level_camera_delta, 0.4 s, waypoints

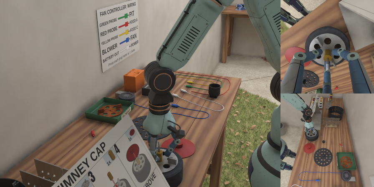R 40 532 704, 0 100 0, -100 0 -8, 30, tips 0 -23 147, 20 11 147, -20 11 147. Base. Camera 618, -2 42 91, 100 4 0

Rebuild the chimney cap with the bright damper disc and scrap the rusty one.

R503437506500500500509t500495500i504503500m496502500
